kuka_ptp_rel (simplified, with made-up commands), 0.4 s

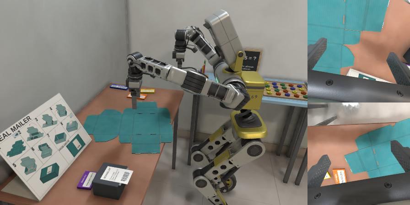R joints 132 38 -94 112 -51 97 -104, 321 -116 1042, 0 0 -100, 0 100 0, 110. L joints 122 31 -113 65 117 -97 31, 532 230 1007, 0 0 -100, 0 100 0, 110. Torso joints 283. Base. Camera 362 1294 1565, 7 -88 -47, -100 -8 0

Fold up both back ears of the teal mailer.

R: PTP_REL {A1 -2.66, A2 -0.23, A3 -1.30, A4 -1.38, A5 -3.12, A6 -0.93, A7 -1.95}
R: GRIP(70.0)
L: PTP_REL {A1 -2.07, A2 0.49, A3 -0.20, A4 0.28, A5 -1.08, A6 1.85, A7 -0.37}
L: GRIP(70.0)
SET_base({forward -0.2, left -0.1, turn_left -0.09})
